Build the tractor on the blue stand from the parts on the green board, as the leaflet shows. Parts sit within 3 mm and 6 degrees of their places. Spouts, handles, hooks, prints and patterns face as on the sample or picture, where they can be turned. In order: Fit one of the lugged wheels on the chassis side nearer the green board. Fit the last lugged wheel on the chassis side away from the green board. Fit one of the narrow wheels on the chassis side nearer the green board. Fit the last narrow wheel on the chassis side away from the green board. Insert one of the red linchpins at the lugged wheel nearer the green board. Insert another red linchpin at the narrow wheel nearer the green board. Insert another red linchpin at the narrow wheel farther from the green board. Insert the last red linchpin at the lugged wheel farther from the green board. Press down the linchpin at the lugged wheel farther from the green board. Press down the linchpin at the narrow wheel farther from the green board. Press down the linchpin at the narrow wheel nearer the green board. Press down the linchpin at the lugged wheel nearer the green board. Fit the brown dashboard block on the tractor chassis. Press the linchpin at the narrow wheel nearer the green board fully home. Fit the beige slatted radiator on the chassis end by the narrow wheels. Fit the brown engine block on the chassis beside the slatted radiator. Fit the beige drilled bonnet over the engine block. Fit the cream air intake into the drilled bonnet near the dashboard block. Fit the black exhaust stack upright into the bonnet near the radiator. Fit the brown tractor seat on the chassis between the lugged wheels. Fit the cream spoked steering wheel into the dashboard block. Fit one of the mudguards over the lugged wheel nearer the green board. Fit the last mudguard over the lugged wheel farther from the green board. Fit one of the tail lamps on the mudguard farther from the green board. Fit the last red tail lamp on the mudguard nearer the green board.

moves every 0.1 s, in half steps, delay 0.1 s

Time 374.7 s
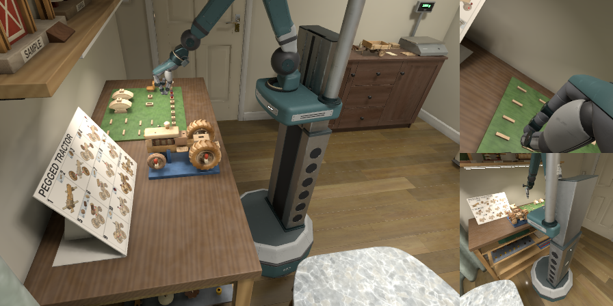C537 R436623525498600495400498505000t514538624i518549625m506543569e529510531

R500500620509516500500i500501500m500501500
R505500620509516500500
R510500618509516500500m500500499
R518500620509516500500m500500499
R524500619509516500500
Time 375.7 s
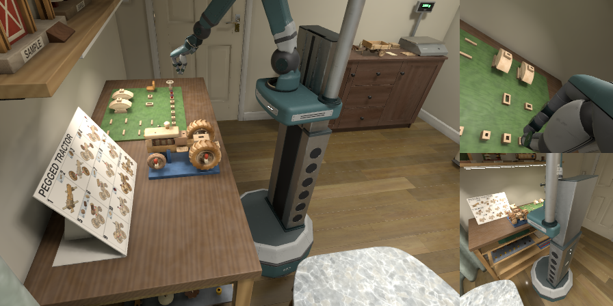C537 R446624584499600509406496533000t514538624i518549625m506544568e531510545

R554500608509516496500i500502500
R558500605509516496500
R561500604509516496500
R561500602509516496500
R565500600507516495500i500502500
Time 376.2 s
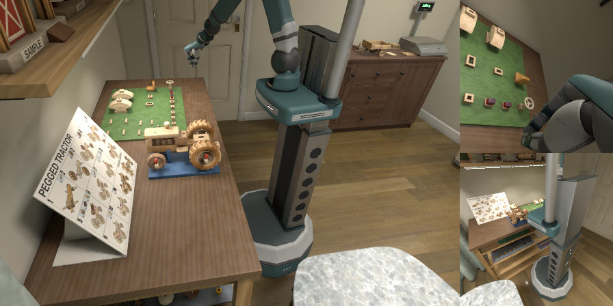C537 R460624611504599516411496546000t514538624i518549625m506544568e534511552

R568500599507516495500t500503499
R571500596507514495500
R572502594507514495500
R575500594507516495500i500502500
R576500592505514494500
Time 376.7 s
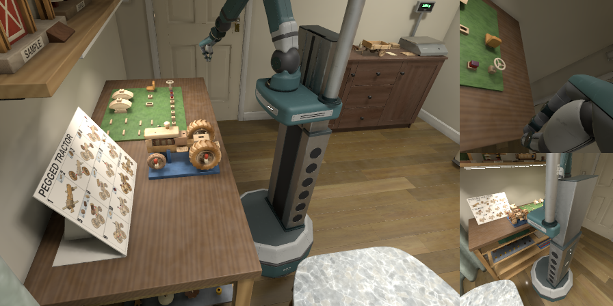C537 R477624635511597521418497558000t514537624i518549625m506544568e537512559

R577500590505514494500
R576500592505514494500
R576500592505514494500
R577500590505512494500
R578500588505512494500
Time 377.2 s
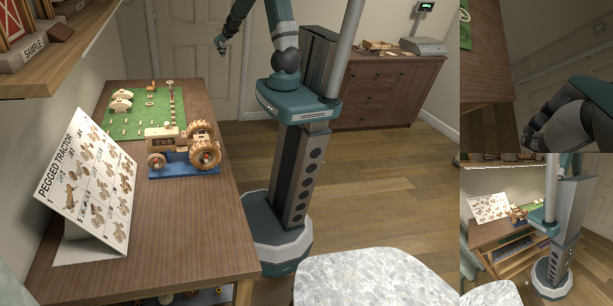C537 R497624658519596522426499568000t514537624i518549625m506544568e540515569

R576500587505510494500
R572500583504508493500
R560500570504506493500
R547500552505506496500
R528500528
